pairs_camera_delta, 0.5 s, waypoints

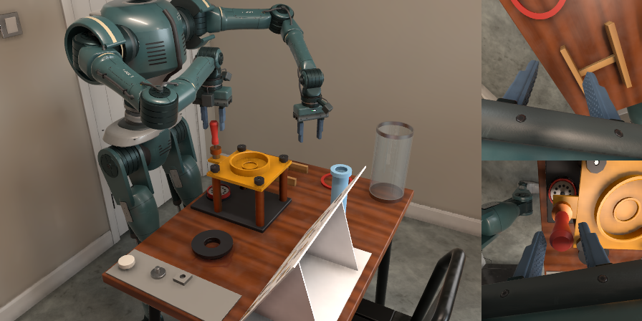R -82 -108 1368, 3 88 47, 96 11 -27, 43. L 240 -82 1547, 4 88 47, -95 18 -24, 58. Base. Camera 818, -4 -88 -47

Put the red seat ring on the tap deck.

R: position x=-25 y=+10 z=-63 rotation rx=+1.1 ry=+25.5 rz=+12.8 grip=-14 | L: position x=+61 y=+84 z=-7 rotation rx=-9.6 ry=-12.5 rz=-11.3 | base forward=+0 left=+0 turn_left=+0.0
